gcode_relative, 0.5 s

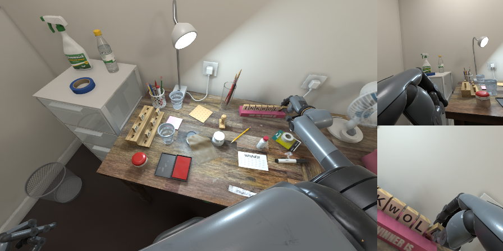R 455 -713 66, 44 -20 -87, 76 -43 48, 8, tips 16 35 124, 24 58 125, 6 60 125, -14 43 56. L 296 317 135, 42 -64 -64, -84 -1 -54, 0, tips 24 -44 81, 23 -47 124, 6 -44 75, -13 -40 67. Base. Head -22 52. Camera 120 -28 637, 57 -23 -79, -38 -93 0

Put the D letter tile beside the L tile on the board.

T1 G91 G1 X-3.6 Y-1.6 Z-4.0 A0.4 B3.0 C-0.2 S0.0
